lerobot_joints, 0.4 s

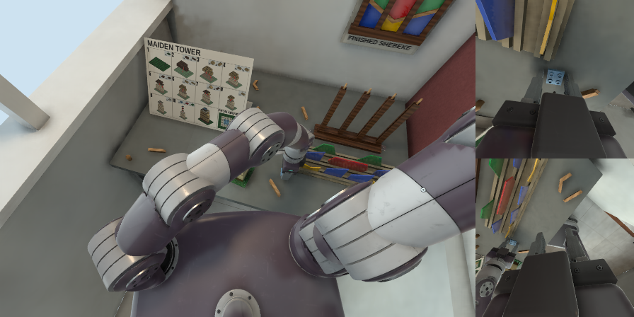R joints 65 -11 35 117 0 38 0, 175 -431 224, 1 -1 -100, -91 -42 0, 43. L joints -54 57 22 63 0 38 -48, 351 -207 15, 0 0 -100, -98 21 0, 43. Torso joints 687. Base. Camera 5 -7 784, 47 -3 -88, -6 -100 0
{"right_j1.pos": 64.8, "right_j2.pos": -10.9, "right_j3.pos": 34.7, "right_j4.pos": 117.3, "right_j5.pos": 0.3, "right_j6.pos": 38.1, "right_j7.pos": 0.3, "right_grip.pos": 46, "left_j1.pos": -53.7, "left_j2.pos": 57.0, "left_j3.pos": 22.5, "left_j4.pos": 62.6, "left_j5.pos": -0.1, "left_j6.pos": 37.9, "left_j7.pos": -48.3, "left_grip.pos": 46, "t1.pos": 686.7, "forward.pos": 0.0, "left.pos": 0.0, "turn_left.pos": 0.0}

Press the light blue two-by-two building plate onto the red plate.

{"right_j1.pos": 64.8, "right_j2.pos": -10.9, "right_j3.pos": 34.7, "right_j4.pos": 117.2, "right_j5.pos": 0.3, "right_j6.pos": 38.1, "right_j7.pos": 0.3, "right_grip.pos": 46, "left_j1.pos": -53.6, "left_j2.pos": 57.2, "left_j3.pos": 22.4, "left_j4.pos": 62.4, "left_j5.pos": -0.1, "left_j6.pos": 38.0, "left_j7.pos": -48.4, "left_grip.pos": 0, "t1.pos": 686.6, "forward.pos": 0.0, "left.pos": 0.0, "turn_left.pos": 0.0}
